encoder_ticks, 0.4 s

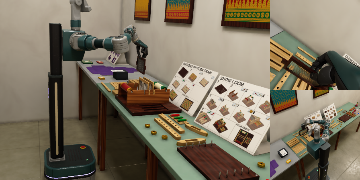R joints 93 55 -77 119 66 -86 63, 526 -141 1065, 0 0 -100, 100 1 0, 4, tips 15 39 125, 24 58 126, 6 57 126, -10 42 56, -22 42 51. Torso joints 671. Base. Camera -195 -2113 1348, 32 92 -25, 95 -32 5
3109,2668,1171,3405,2797,1071,2765,4,15,39,125,24,58,126,6,57,126,-10,42,56,-22,42,51,671,0,0,2048

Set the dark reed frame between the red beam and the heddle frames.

3149,2853,1197,3442,2897,1096,2626,0,16,52,120,22,52,124,5,52,123,-10,43,56,-22,42,51,670,0,0,2048
